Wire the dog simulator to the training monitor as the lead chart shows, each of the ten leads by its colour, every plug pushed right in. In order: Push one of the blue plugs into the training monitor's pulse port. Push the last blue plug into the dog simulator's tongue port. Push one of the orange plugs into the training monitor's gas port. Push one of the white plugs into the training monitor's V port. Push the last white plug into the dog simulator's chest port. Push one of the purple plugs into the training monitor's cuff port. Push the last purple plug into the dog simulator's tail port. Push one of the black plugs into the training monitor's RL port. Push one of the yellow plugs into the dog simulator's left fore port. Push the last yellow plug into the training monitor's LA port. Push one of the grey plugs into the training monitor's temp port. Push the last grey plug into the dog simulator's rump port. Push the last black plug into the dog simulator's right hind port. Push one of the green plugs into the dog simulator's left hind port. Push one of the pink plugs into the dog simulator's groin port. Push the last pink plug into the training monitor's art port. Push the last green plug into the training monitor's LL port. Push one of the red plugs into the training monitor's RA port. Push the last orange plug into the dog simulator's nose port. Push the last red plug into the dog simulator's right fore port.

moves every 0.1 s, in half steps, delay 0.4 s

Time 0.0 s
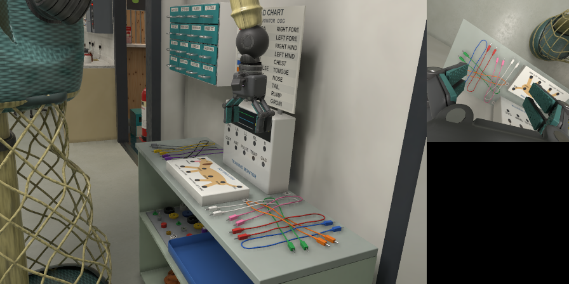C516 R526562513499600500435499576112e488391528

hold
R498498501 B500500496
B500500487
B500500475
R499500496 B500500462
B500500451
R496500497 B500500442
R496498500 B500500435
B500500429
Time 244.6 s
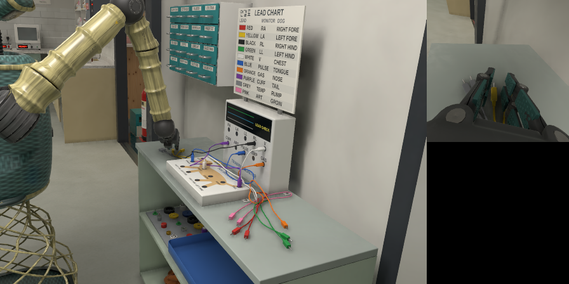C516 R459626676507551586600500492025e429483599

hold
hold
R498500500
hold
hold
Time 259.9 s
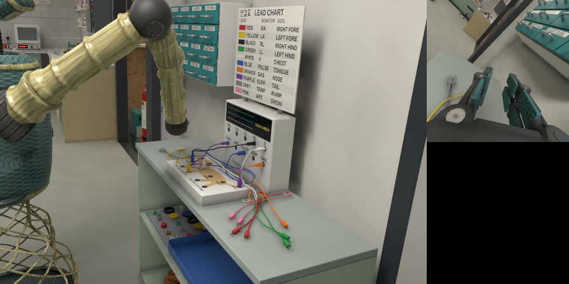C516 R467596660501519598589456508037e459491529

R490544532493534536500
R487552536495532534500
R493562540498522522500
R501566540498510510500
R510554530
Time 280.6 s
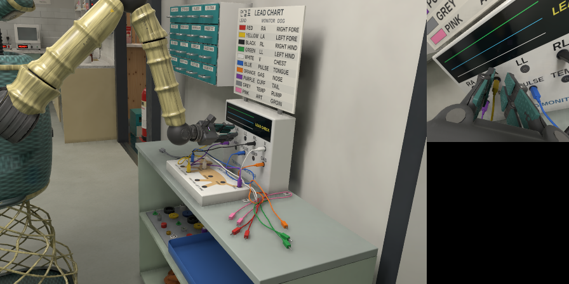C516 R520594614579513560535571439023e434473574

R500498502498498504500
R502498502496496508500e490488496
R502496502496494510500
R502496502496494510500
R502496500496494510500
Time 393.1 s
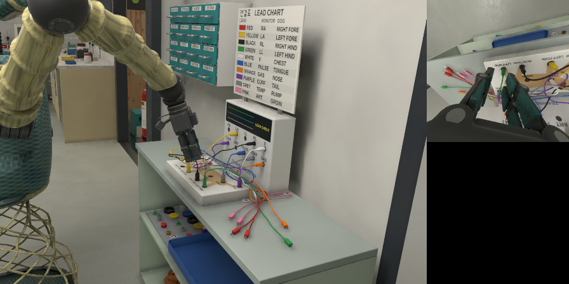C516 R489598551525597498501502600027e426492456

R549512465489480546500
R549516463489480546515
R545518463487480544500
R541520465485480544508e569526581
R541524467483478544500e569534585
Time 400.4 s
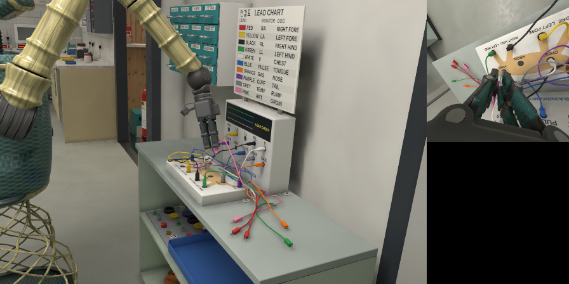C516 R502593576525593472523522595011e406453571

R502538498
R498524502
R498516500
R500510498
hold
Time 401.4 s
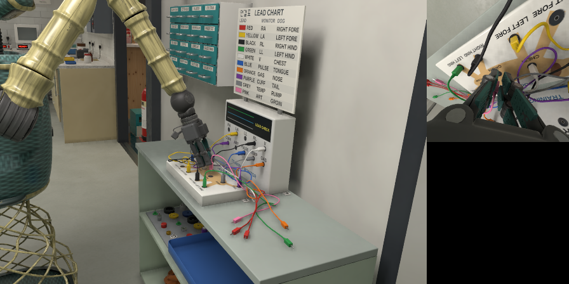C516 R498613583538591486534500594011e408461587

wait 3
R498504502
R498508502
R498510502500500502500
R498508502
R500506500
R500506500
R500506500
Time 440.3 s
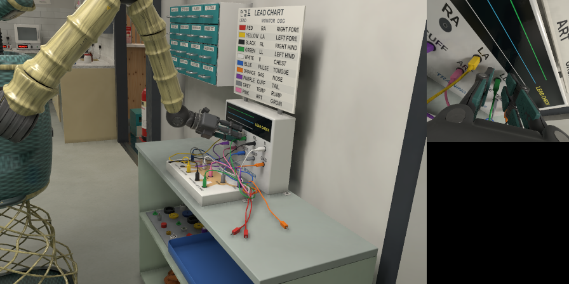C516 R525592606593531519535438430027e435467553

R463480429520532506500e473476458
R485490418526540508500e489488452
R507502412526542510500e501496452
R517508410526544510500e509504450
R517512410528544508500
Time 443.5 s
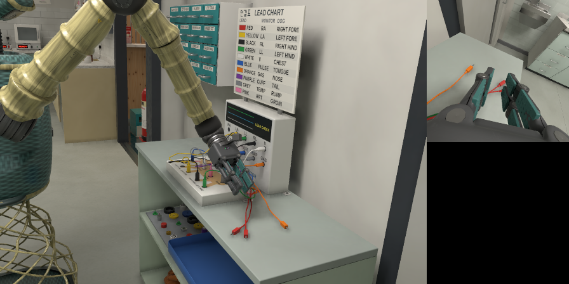C516 R527607516543557430416497446027e445477512

R497494450486550498512e534540515
R499506456486550498500e540552515
R502520470488548500521e548564519
R508532498486550500500e556580531
R514540524486548500504
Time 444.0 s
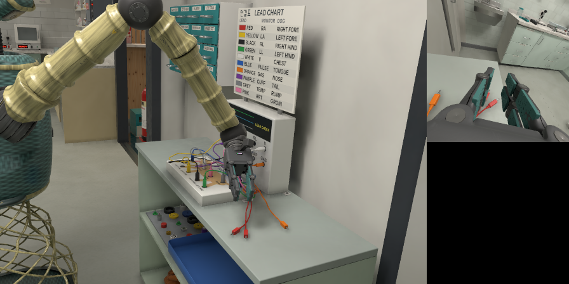C516 R526606500502546411400497496027e456488520

R521548534490540502500
R523546532492530502500
R522540522496516500500
R518530512
R508518504
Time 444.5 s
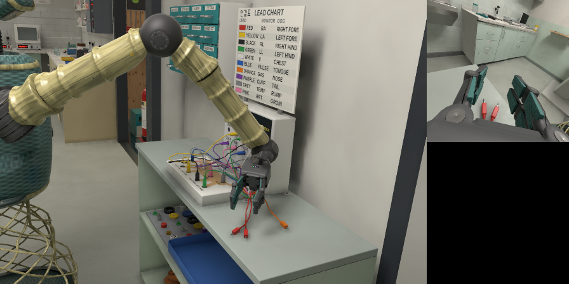C516 R529614499461535415409499542054e470511529

R500512502
hold
hold
hold
hold
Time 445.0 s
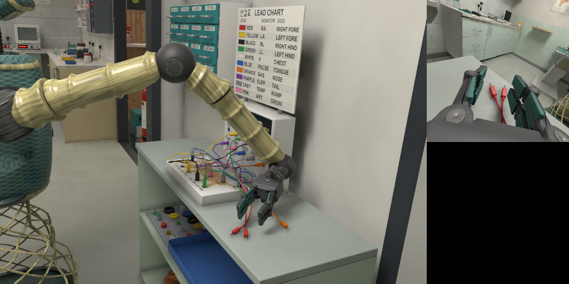C516 R534623502452533419414500551054e475522533

hold
R500500500500500500470
R498500496502498498500e498496486
R496500492506496496500
R494498490508496496500
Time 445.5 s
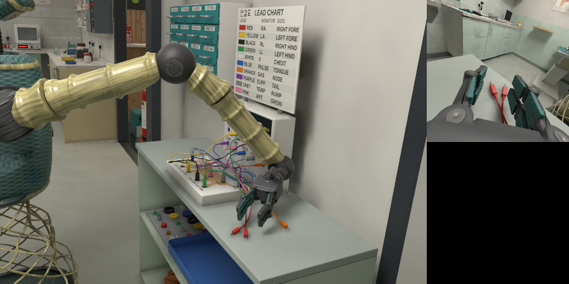C516 R533623503452533419414500551054e475522533

R494498490510496496500
R496500490510494496500
R496498490508494496500
R494498490508496496500
R494500490508496496500
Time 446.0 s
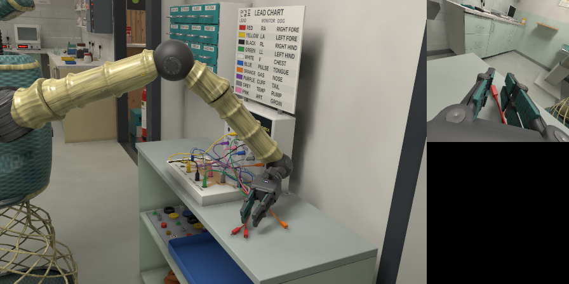C516 R533624501455538419413500549024e474519530

R496500490508496496500
R496500492510496494500
R496498492510496494500
R494498490508496496500
R494500490508496496500
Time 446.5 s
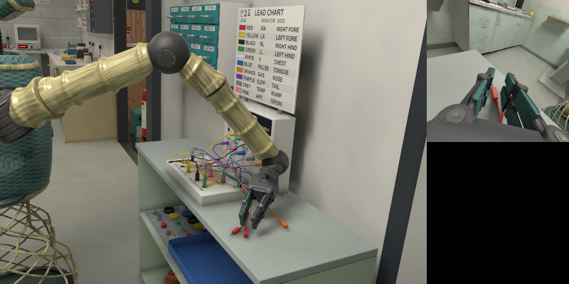C516 R532624498460546420410499544024e471514524

R496500490508496496500
R496498490508496496500
R496500492508494496500
R496500490508494496500
R496500490508496496500
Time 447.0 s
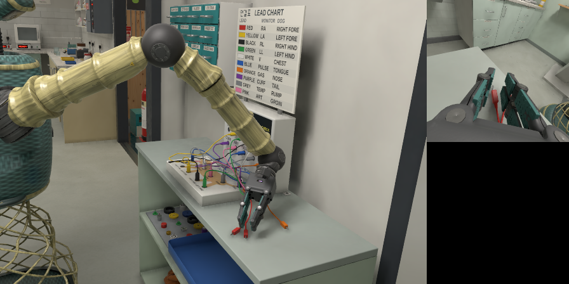C516 R531624495466554423409499540024e468509517

R494500490508496496500e487490466
R494500492508496496500
R496502494
R500506498
R500508500
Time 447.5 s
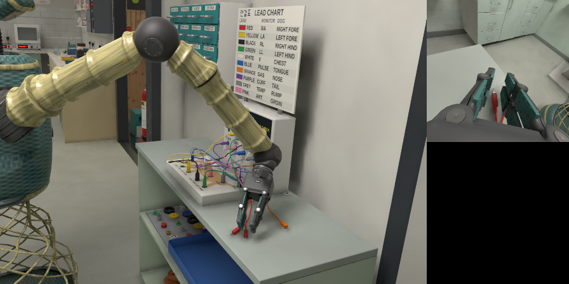C516 R530625492472562427407500536024e464504508

R498508500
R498508502
R500508502
R500508502
R498508500
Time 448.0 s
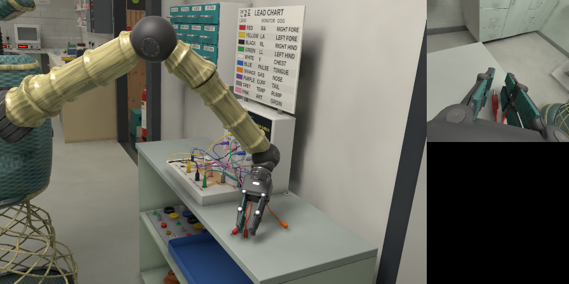C516 R529626491473564428406500535024e464504506

hold
hold
R500498502500500500476
hold
hold
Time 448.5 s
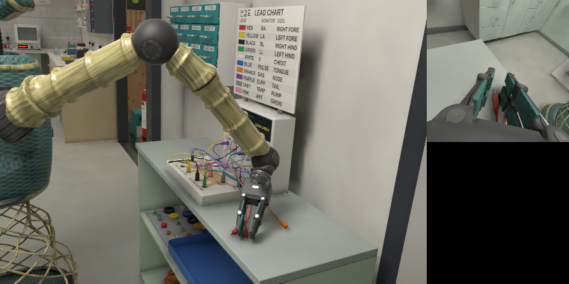C516 R529629491473564428406500535024e465506507

R498500500
hold
hold
hold
R512496496
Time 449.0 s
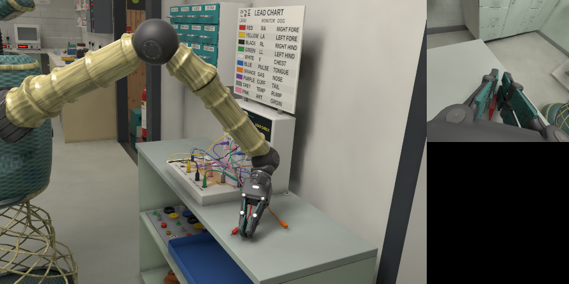C516 R529629491473564428406500535010e465506507

R524494490
R528498488
R524500490
R514500494
R504500500500498498512
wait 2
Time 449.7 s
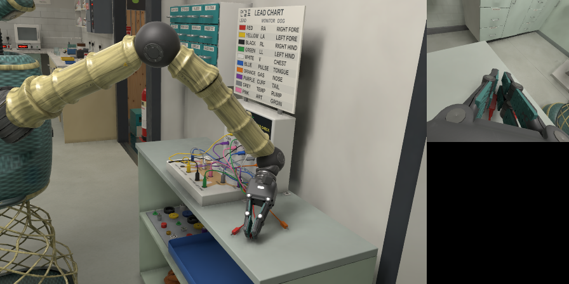C516 R534629489472564428406499535010e466509508

hold
R500496500
R498486500e496496492
R498476502498502502505e494492494
R502478510492504504500
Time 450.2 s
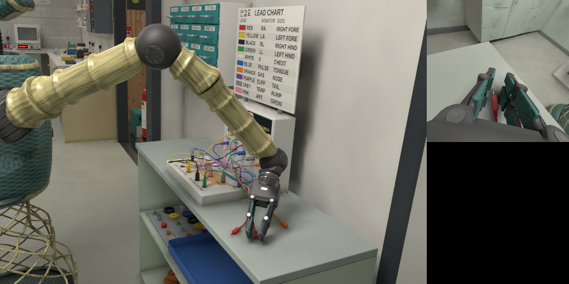C516 R536629489474564428406500534022e466509508

R506486518486504506510
R508492520484506508500
R506494518482506508505
R504494518482506506500
R506494520482506506505
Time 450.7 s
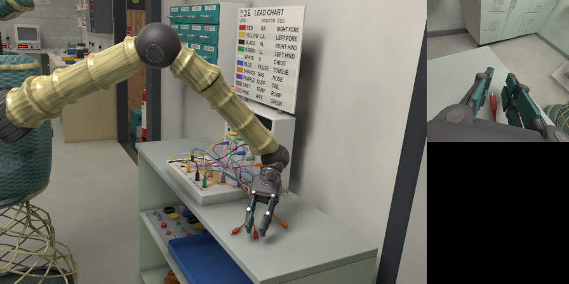C516 R536625490470559425407500536032e467509511

R506496518482506508500
R506498516484506508500
R504498514488504506500
R502496510490502504500
hold
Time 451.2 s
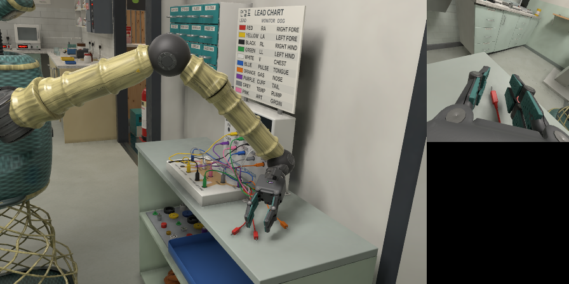C516 R538624495463545419409500542043e472515522

R500498502498500500503
R500500500500500500503
R500500500500500500503
R498498500500500500503
R498498500500500500503
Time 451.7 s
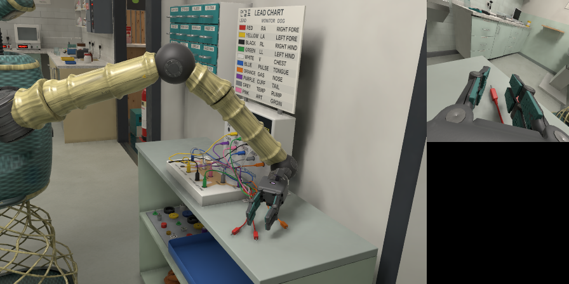C516 R539623497459536416410500544043e475521530

hold
hold
hold
hold
hold
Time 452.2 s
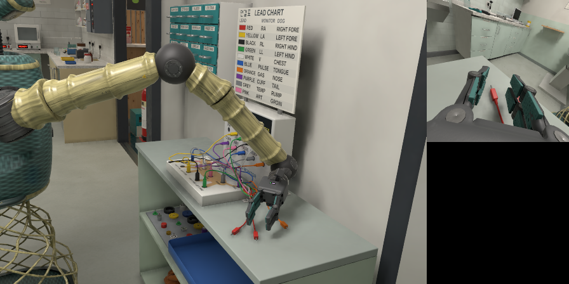C516 R539623497459536416410500544046e475521530

hold
R498496500
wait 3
R500500500500500500480
R498502502500496500500
R494502502498492500500
R494502502498490500500
R494502502498490500500e496490498
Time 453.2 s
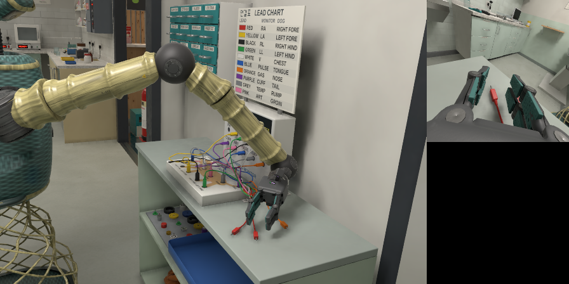C516 R539623497459536416410500544046e475521530

R494504502498490500500
R494506502500490500500
R496506502
R498506502
R500510500
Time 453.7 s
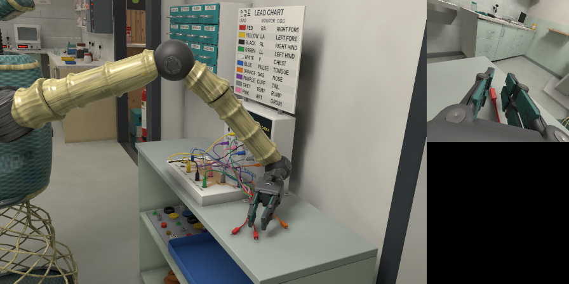C516 R538624497466535413407500537026e474519531

R500510500
R500508500
R500508502
R498510502
R498510500
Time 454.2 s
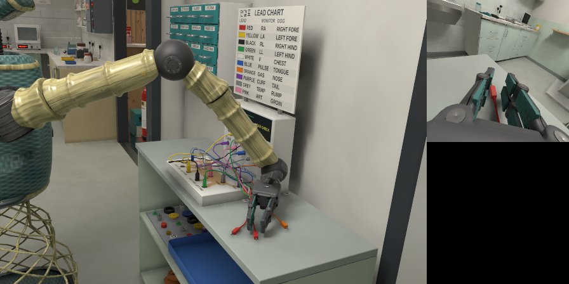C516 R537627497468535412406500534026e474519531

R498508500
R500508502
R500498500
hold
hold
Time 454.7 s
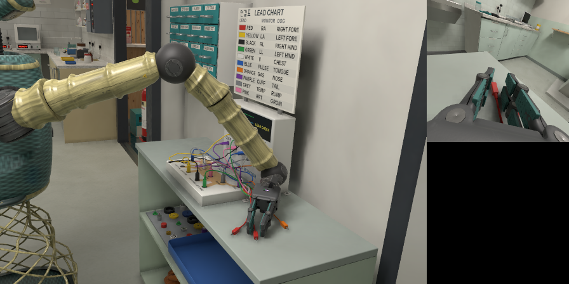C516 R537630497468535412406500534026e475521532

R498498502
hold
hold
R498498500500500500474
hold
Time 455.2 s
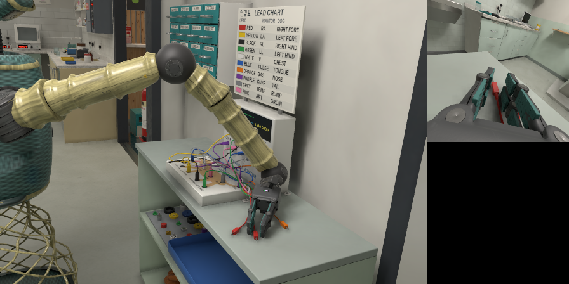C516 R537630497468535412406500534026e475521532

hold
hold
hold
hold
R492486488
R482468474
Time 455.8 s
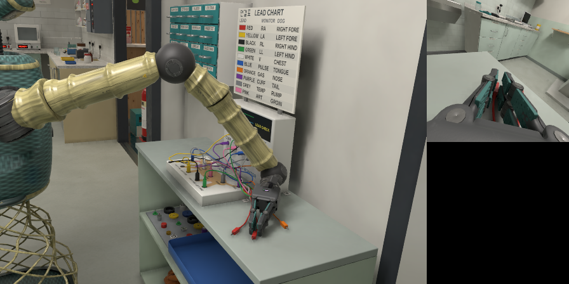C516 R537630497468535412406500534011e475521532

R474442468
R470420472e466428471
R472402488498498500500e460422475
R476396506498494502500e456420487
R480396524498484504500e450416503
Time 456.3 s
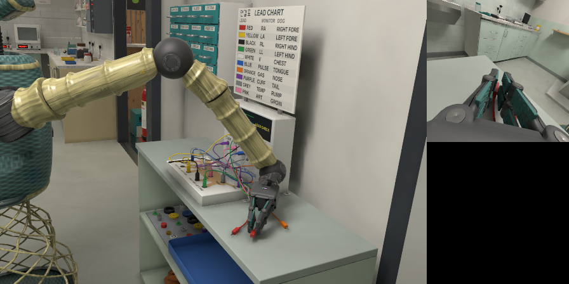C516 R534623493469535412406500533011e472514529

R481398538498472506500e442412513
R481406554496462508500e438412523
R481414566496456510500e436416529
R479428578496454510500e435424533
R479442588496454510500e437434533
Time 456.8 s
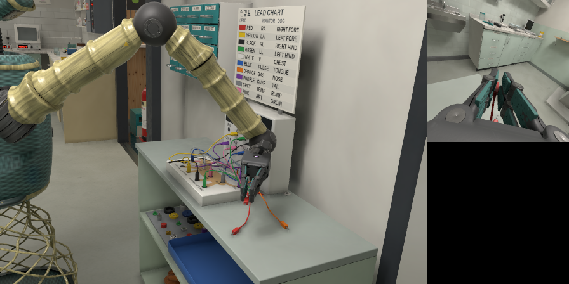C516 R528596495480534408402498520011e458490526

R479452594494454510500e441444535
R479462596494454510500e445450535
R476468600494454510500e447456535
R476474602494454508500e449462533
R476478604492454508500e453466533
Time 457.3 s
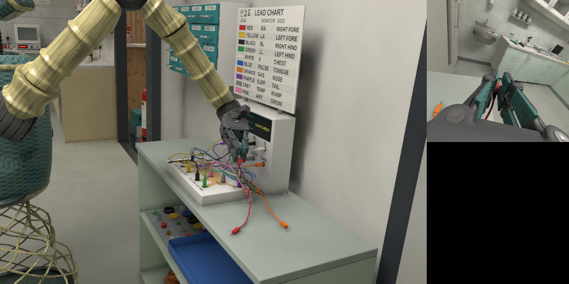C516 R523579515515530406402490481011e443473533

R478482604492452510500e456470531
R478488604490452510500e458474529
R476490604490452508500e462478527
R474494606490452508500e466482527
R474500606488452508500e470486528
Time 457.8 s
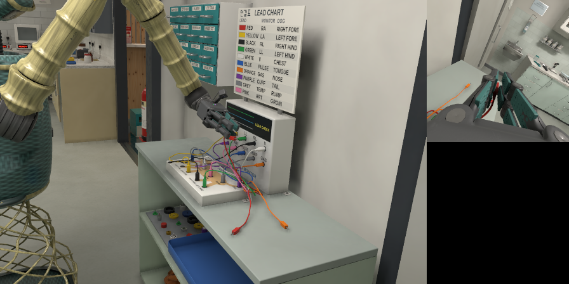C516 R516571546557527422425478438011e426459545

R474506606486452506500e474490528
R472512604486454506500e480494528
R475516596488456506500e488496526
R477518586488460506500e494498522
R481518564490468504500e498502516
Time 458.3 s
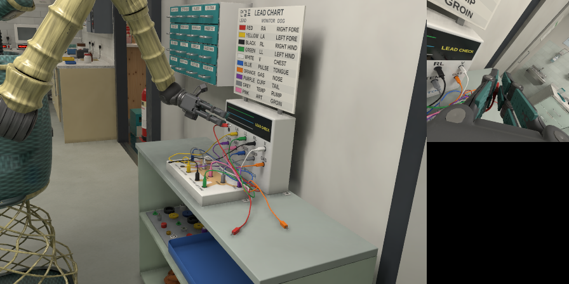C516 R510570573582524449458466416011e418455552

R489512542494478502500
R496506520498490502500
hold
hold
R500500500500500500500
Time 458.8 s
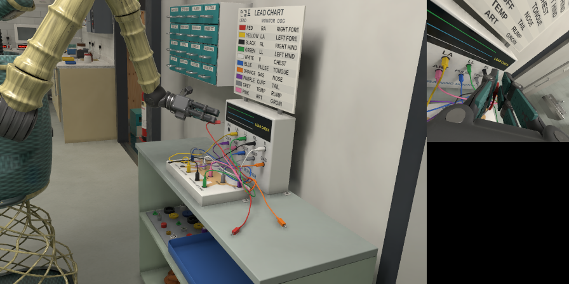C516 R503574596595524479492454411011e415455560

hold
hold
R500498500
hold
hold
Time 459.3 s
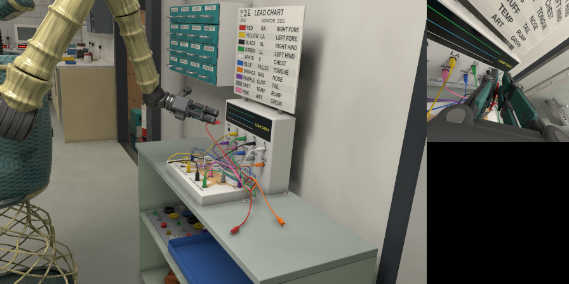C516 R503574597595524481494454411011e415455560

R502500500
hold
hold
hold
R492506518496492500500
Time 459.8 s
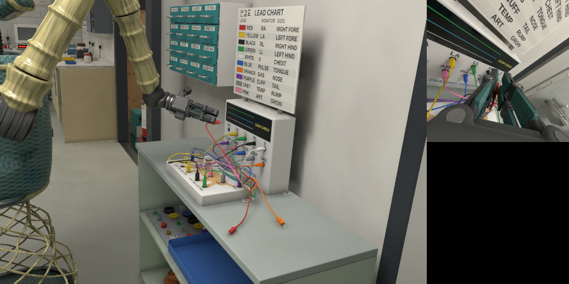C516 R503574597595524480493454411011e415455560

R485514538492482502500
R481522556490474502500e506508516
R477528564488468504500e510510516
R479532566488466504500e510512522
R481532568488466502500e514514524
R485532570488470502500e516518528
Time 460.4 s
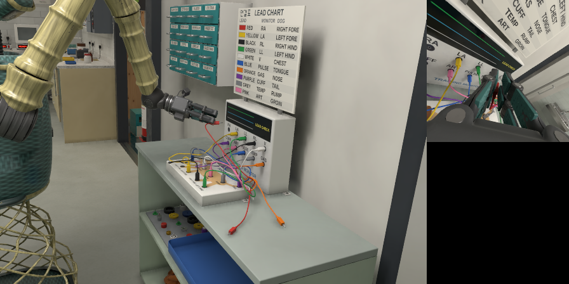C516 R501576602596524488502451413011e415456563

R493532570490474502500e518522530
R505532564492480502500e522524530
R515530556494484502500e524526528
R523522540496490500500e522524520
R526516524e520520512
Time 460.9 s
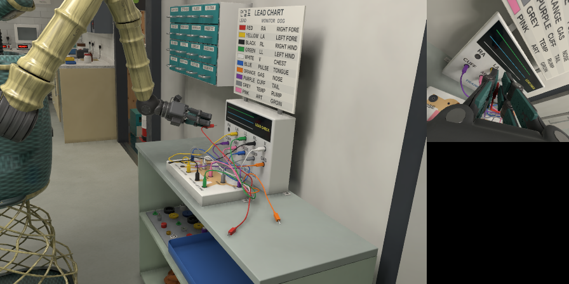C516 R496585621596526513527441424011e419461572

R528508514
R526502512
R518500510
R512498506
R506498502
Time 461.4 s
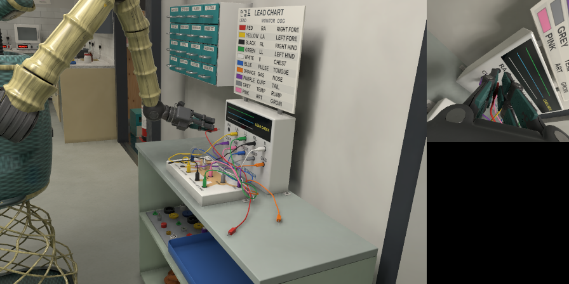C516 R502592633594527521534438429011e424466577

hold
hold
hold
hold
hold
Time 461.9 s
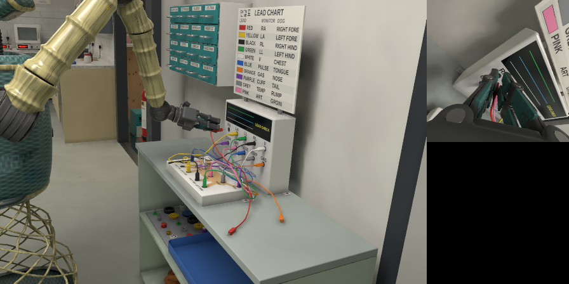C516 R506592634594527521534438429011e425467578

hold
hold
hold
R500502502
hold
R498500500
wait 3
R504500502
